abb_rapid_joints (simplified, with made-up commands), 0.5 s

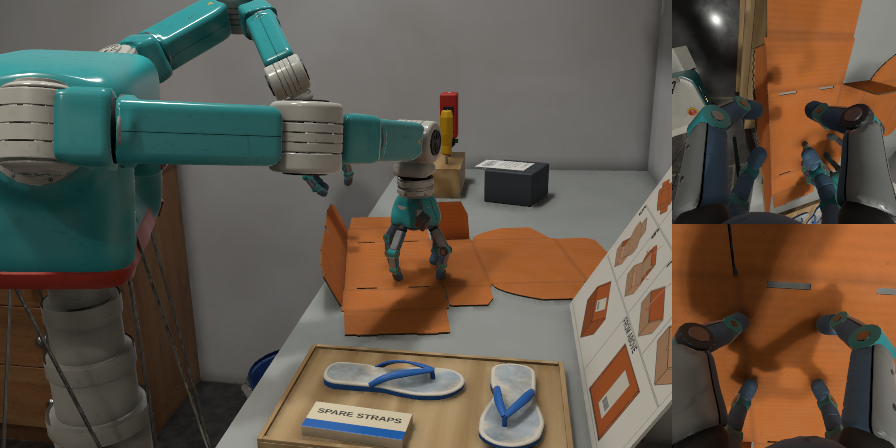R joints 90 14 -83 51 91 -78 -75, 556 -16 15, 0 1 -100, -64 77 1, 84, tips 0 -49 123, 46 0 123, 0 49 123, -48 0 123. L joints 112 65 -108 128 75 -53 -52, 446 183 120, 36 -12 -93, 76 62 21, 55, tips 0 34 123, 34 0 123, 0 -34 123, -34 0 123. Torso joints 310. Base. Camera 310 -1129 447, 10 95 -30, 99 -12 -4
T_ROB_R: MoveAbsJ [90.0,13.8,-82.7,50.8,91.5,-78.4,-75.1], v10, fine, tool0;
T_ROB_R: g_MoveTo 84.5;
T_ROB_R: Set_thumb [0.0,-48.9,122.6];
T_ROB_R: Set_index [46.2,0.0,122.5];
T_ROB_R: Set_middle [0.0,49.0,123.2];
T_ROB_R: Set_ring [-48.0,0.0,122.9];
T_ROB_L: MoveAbsJ [112.3,65.0,-108.2,128.0,75.4,-52.9,-51.8], v10, fine, tool0;
T_ROB_L: g_MoveTo 54.6;
T_ROB_L: Set_thumb [0.0,34.0,123.1];
T_ROB_L: Set_index [34.1,0.0,122.9];
T_ROB_L: Set_middle [0.0,-33.9,123.3];
T_ROB_L: Set_ring [-34.2,0.0,122.9];
Set_torso [309.7];
Set_base [0.0,0.0,0.0];

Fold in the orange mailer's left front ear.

T_ROB_R: MoveAbsJ [89.5,13.2,-83.4,50.3,90.8,-78.1,-75.3], v10, fine, tool0;
T_ROB_R: g_MoveTo 84.0;
T_ROB_R: Set_index [42.8,0.0,123.9];
T_ROB_R: Set_middle [0.0,48.4,124.1];
T_ROB_R: Set_ring [-45.2,0.0,123.2];
T_ROB_L: MoveAbsJ [102.7,75.2,-112.3,129.1,64.4,-45.0,-56.8], v200, fine, tool0;
T_ROB_L: g_MoveTo 54.9;
T_ROB_L: Set_thumb [0.0,33.8,123.0];
T_ROB_L: Set_index [34.0,0.0,122.9];
T_ROB_L: Set_middle [0.0,-34.3,123.4];
T_ROB_L: Set_ring [-34.2,0.0,122.8];
Set_base [-0.1,0.0,0.0];
